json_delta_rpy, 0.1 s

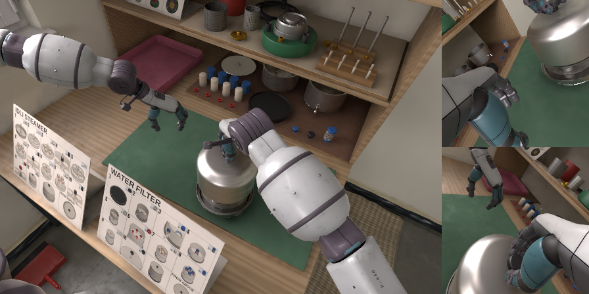R 647 -44 271, 0 0 -100, 73 69 0, 25, tips 21 34 153, 34 79 154, 8 80 154. L 675 244 187, 0 0 -100, -73 68 0, 63, tips 21 -16 153, 34 -100 155, 9 -100 155. Base. Camera 201 -303 926, 53 34 -77, 58 -82 3

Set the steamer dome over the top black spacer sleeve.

{"right": {"position": {"x": 0.2, "y": 0.1, "z": -16.4}, "grip": 0.09}}
